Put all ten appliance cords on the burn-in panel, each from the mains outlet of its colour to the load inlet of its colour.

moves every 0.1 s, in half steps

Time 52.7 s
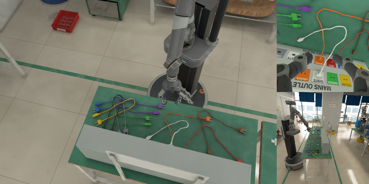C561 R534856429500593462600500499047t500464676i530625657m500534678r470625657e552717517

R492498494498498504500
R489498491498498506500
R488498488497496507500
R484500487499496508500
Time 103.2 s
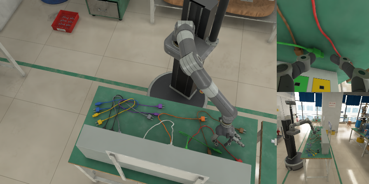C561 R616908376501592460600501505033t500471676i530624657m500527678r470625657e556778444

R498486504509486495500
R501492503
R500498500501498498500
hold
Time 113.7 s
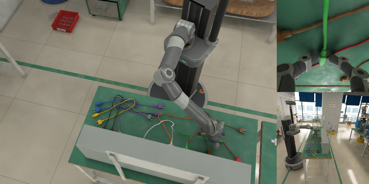C561 R613917385538593499517494598025t500475676i530625657m500523678r470625657e522807445

R497504501t500505500m500495500
Rt500505500m500494500
Rt500505500m500494500
Rt500505500m500495500
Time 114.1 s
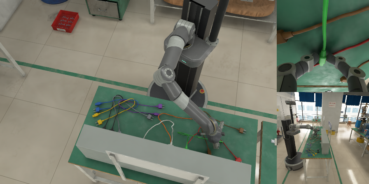C561 R613917385537593498517495598014t500480676i530625657m500517679r470625657e522807445

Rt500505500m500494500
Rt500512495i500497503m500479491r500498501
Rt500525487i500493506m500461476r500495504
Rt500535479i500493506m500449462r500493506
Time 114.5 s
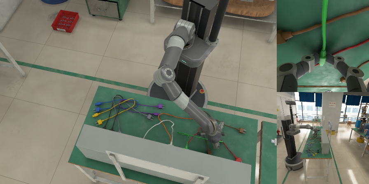C561 R613918385537593499517495598009t500482675i530620661m500514678r470621660e522807445

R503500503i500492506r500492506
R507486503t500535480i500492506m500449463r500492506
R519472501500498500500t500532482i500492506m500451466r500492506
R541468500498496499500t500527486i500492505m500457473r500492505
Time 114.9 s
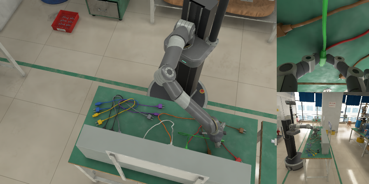C561 R616914386538593499516495599009t500483675i530611668m500514678r470612667e523805445

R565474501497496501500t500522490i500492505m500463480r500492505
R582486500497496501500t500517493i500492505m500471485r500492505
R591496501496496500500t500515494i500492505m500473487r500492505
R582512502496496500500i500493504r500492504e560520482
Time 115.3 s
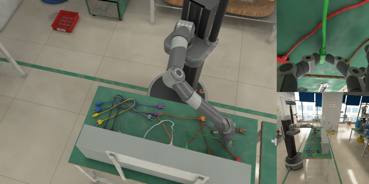C561 R634912386537593498513497599010t500482675i530601674m500515678r470601674e535804441

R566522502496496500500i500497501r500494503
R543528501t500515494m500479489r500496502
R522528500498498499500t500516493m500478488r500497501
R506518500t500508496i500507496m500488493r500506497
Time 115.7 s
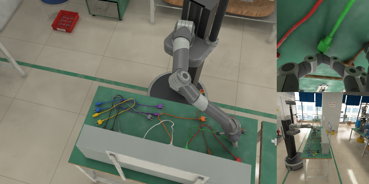C561 R642916386537593498511498599000t500489673i530600674m500503674r470596676e544809439

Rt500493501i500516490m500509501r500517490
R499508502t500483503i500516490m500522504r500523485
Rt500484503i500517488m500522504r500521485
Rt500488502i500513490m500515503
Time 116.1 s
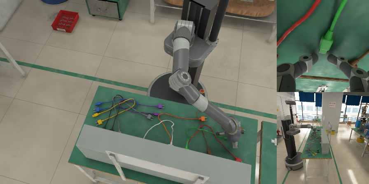C561 R642918386537593497511498599025t500475675i530620661m500523677r470621660e544810439

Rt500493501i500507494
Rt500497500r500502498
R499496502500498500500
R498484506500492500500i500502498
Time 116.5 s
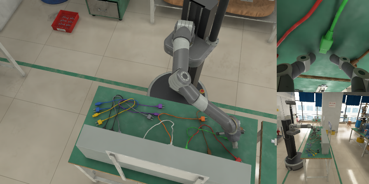C561 R642917386537593498509499600032t500471676i530623659m500526678r470624657e544809439

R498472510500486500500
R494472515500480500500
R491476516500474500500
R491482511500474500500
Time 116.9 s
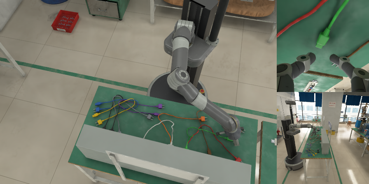C561 R641911390537593503493499600033t500471676i530623659m500526678r470624657e542806439

R493488510500482500500i500503497
R496494505500490500500
R499496502
hold
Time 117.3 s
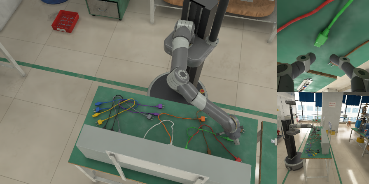C561 R640910391537593506486499599033t500471676i530622659m500526678r470624657e541806439

hold
R483494499500508500500
R465490500500516500500
R452488501501520498500
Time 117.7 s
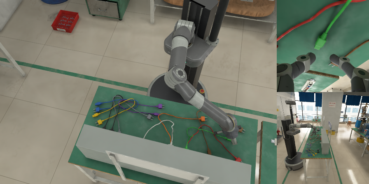C561 R635909391537593503494499600033t500471676i530622659m500526678r470624657e538804440

R452492501501520498500
R463504500500516500500e465496511
R476514501500510500500
R488512502
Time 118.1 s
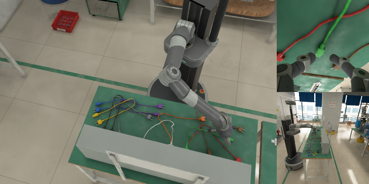C561 R628910390538593499504499600033t500471676i530622659m500526678r470624657e530802443

hold
hold
R500500500
R500502500
R505510498502498501500
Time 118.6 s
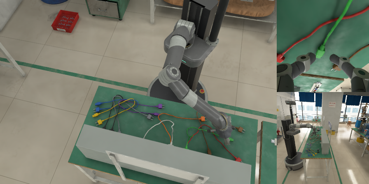C561 R628910390538593499504499600033t500471676i530622659m500526678r470624657e529803443

R513520495502496501500
R514528493499496502500
R512528497499496502500
R507524499
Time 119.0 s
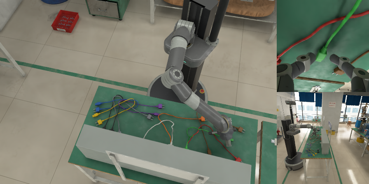C561 R630916389537593501501499600033t500471676i530622659m500526678r470624657e534807441

R503520499
hold
R499504502
hold
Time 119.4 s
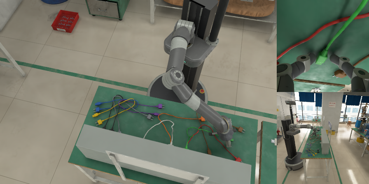C561 R631918389537593501501499600032t500471675i530622659m500526678r470624657e535808441

Rt500499501
Rt500503501i500502498m500496500
Rt500504501m500495500
Rt500505500m500495500
